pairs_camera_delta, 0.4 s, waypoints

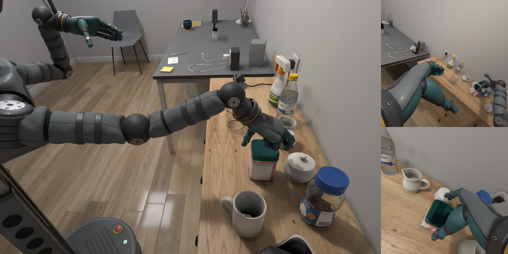R 221 51 665, 9 68 73, 99 4 -16, 96, tips 15 -13 123, 24 106 124, 7 106 125, -10 40 66, -21 39 60. L -294 -306 776, 70 69 -18, -66 54 -52, 96, tips 15 12 123, 21 -106 124, 4 -106 125, -13 -107 122, -28 -104 102. Camera 590, -7 -79 -61

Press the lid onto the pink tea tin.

R: position x=-44 y=-30 z=-32 rotation rx=+0.0 ry=-0.1 rz=+0.1 thumb thumb_x=+0 thumb_y=+0 thumb_z=+0 index index_x=+0 index_y=+0 index_z=+0 middle middle_x=+0 middle_y=+0 middle_z=+0 ring ring_x=+0 ring_y=+0 ring_z=+0 little little_x=+0 little_y=+0 little_z=+0 | L: position x=+0 y=+0 z=+0 rotation rx=+0.0 ry=+0.0 rz=-0.1
